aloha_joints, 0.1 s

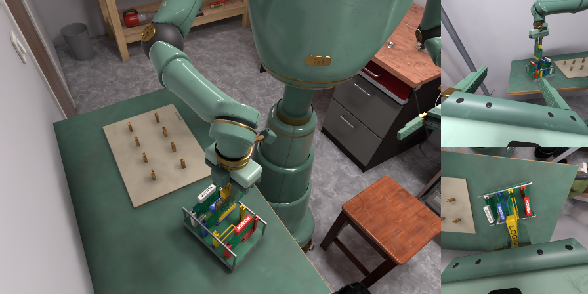R joints 45 27 -56 84 87 -113 117, 462 -183 238, 1 0 -100, 60 80 0, 13. L joints -24 19 15 113 120 -68 95, 341 229 322, 61 -78 -15, -76 -53 -37, 110. Torso joints 624. Base. Camera 820 -164 810, -64 -8 -76, -12 99 0
[-0.420, 0.337, 0.260, 1.976, 2.098, -1.188, 1.663, 1.00, 0.777, 0.479, -0.976, 1.466, 1.515, -1.977, 2.042, 0.12, 0.624, 0.000, 0.000, 0.000]

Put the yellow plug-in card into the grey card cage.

[-0.420, 0.338, 0.260, 1.976, 2.098, -1.188, 1.663, 1.00, 0.748, 0.460, -0.978, 1.419, 1.451, -1.911, 1.986, 0.00, 0.624, 0.000, 0.000, 0.000]
